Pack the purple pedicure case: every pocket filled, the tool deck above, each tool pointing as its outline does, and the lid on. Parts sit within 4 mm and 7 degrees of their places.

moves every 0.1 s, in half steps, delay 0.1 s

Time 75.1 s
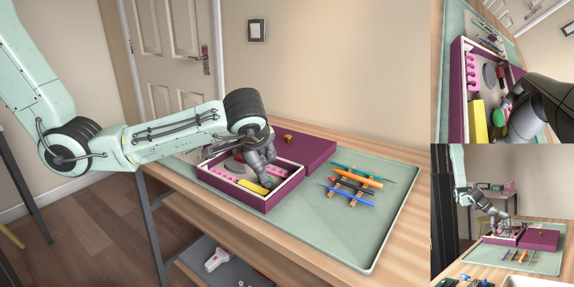C526 R525596392533594501501499600026t519525649i519588650m508553586r487548578e426555366

Rm500500502
hold
R500492500
R500476500m500500501
R497456504
R494440507499496503500
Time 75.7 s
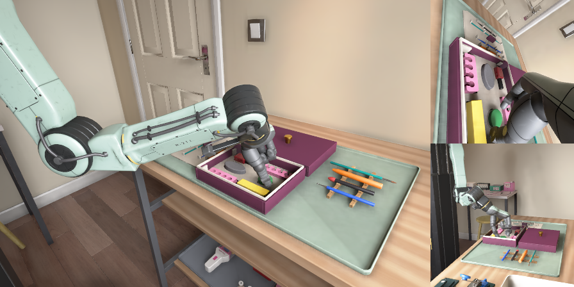C526 R525594392533594501501499600026t519525649i519588650m508553589r487548580e426555366

R482438528502488504500
R460448561504480503500
R443466585504472503500
R435482595502466504500
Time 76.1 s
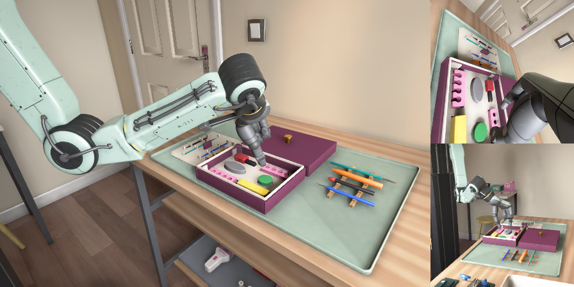C526 R520582399532595505492498600026t519525649i519588650m508553589r487548580e428555367

R434492598501464502500
R434498598500462500500
R434500598499462503500
R434502600498462505500
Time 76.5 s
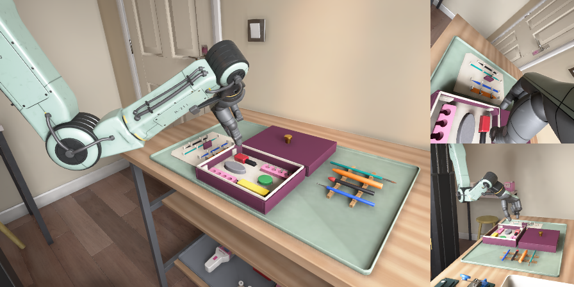C526 R505579421529595512466498594026t519525649i519588650m508553589r487548580e425555373

R439504595499466507500
R445506584502472510500
R457512567504478509500
R469520550503484507500
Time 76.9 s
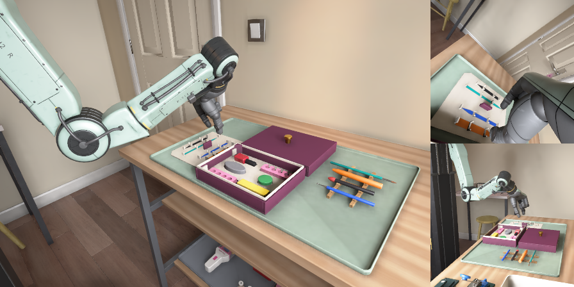C526 R491580441521596517444497583026t519525649i519588650m508553589r487548580e425555380

R480524532503490505500
R490524516
R495518504
R498508501
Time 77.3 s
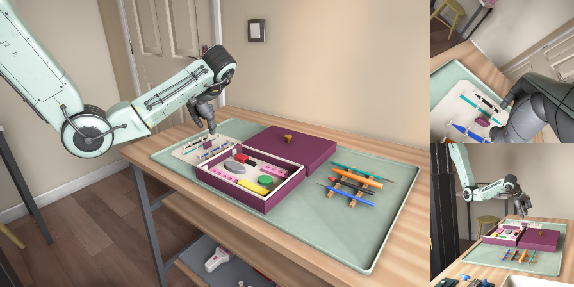C526 R486584449516597520437494578026t519525649i519588650m508553589r487548580e425554382

R500502500
hold
hold
R502512499t500503500i501494500
R502524499502498499500t500507500i501491500
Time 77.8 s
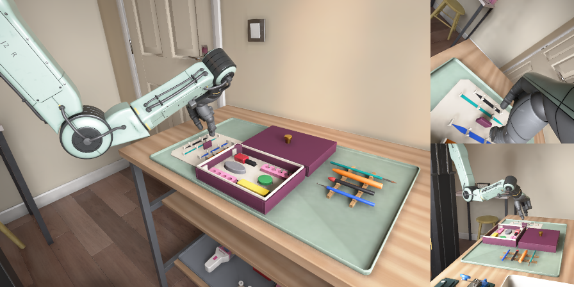C526 R486586449516597521437494578026t519525649i519588650m508553589r487548580e425554382

R502538499t500510500i501493500
R500548500t500506500i501493500
R499542498t500504500
R500530500t500499500i500497499
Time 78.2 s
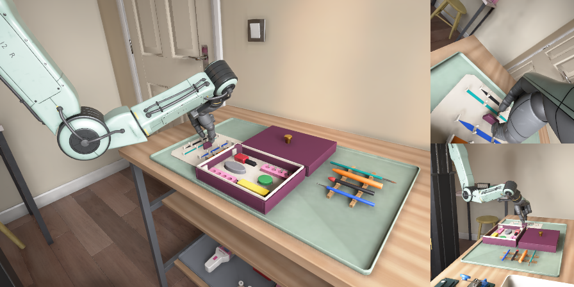C526 R486594449515596521437493577012t520534649i521579651m508553589r487548580e424555381

R500516500t500504499i500494498m500500499r500500499
R500506500t500501500i500499500m499500500r500499500
Ri500501500r500500501
Rt500503499i500498499m500500499r500500499
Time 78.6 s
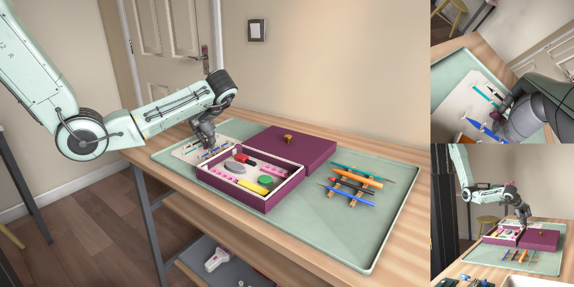C526 R486598449516596521437493577008t520536648i521574650m508553589r487548579e423555381

Rt500507498i501493498m500500496r500500496
hold
Rt499497501i499505501m500500502r500500502
Rt500498502i499507502
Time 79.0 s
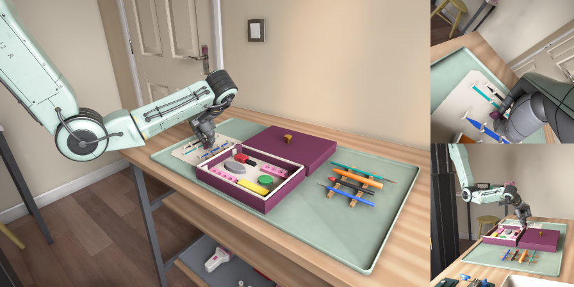C526 R486598449516596521437493577000t520542647i522568648m508553586r487548576e423555381

Rt500500502m500500503
Rt500504501
Rt500506500i500501500
Rt500506500
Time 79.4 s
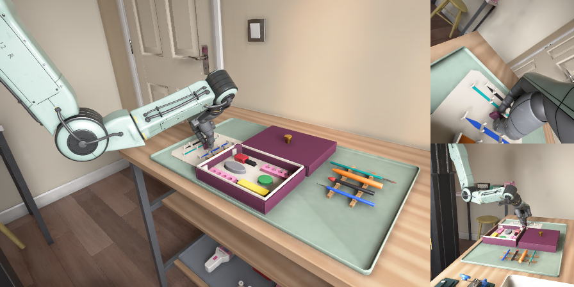C526 R486598449516596521437493577004t520540649i521575650m508553590r487548580e423555381

Rt500506499
R500500500501500502500t500505498i500495499m500500499r500500499
Rt501510496i501489497m500500496r500500497
Rt502514494i503484495r500500496
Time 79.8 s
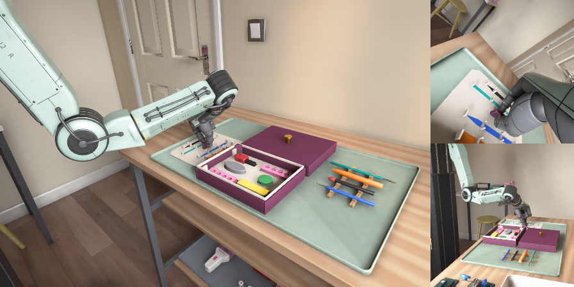C526 R486598449515596522437493577000t520548648i521573649m508553589r487548579e423555381

Rm500500496r500500496
Rt501513495m500500496r500500496
Rm500500496r500500497
Rm500500496r500500497
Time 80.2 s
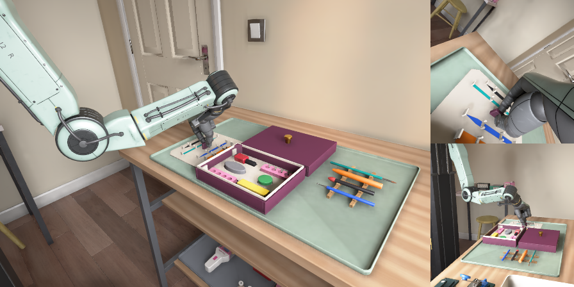C526 R486598449515596522437492577000t520549647i522571649m508553583r487548574e423555381

Rm500500496r500501497
hold
Rm500500497r500501497
Rt501510497i501490497
